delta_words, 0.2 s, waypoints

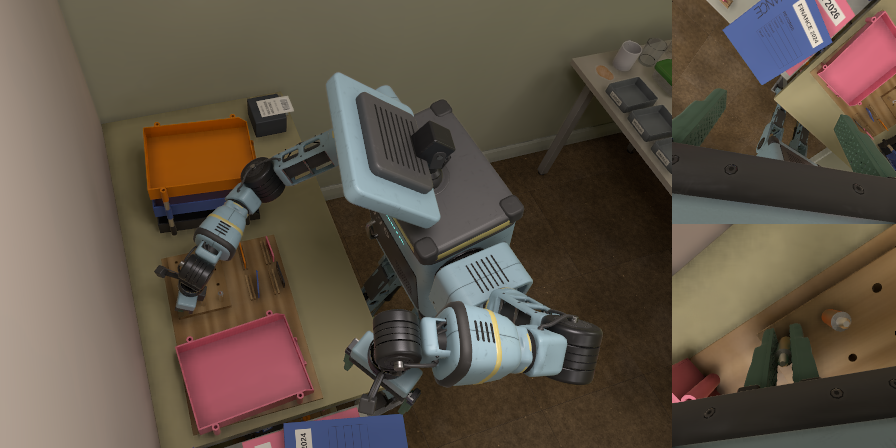R -300 1567 746, -30 95 1, 4 0 100, 14. L 158 1043 354, -1 100 0, -78 -1 62, 110. Base. Camera 1611, 7 83 55, 100 -8 0

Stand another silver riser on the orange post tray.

R up 85 away 10 tipnear 1 close 14 L up 1 away 1 B500500500
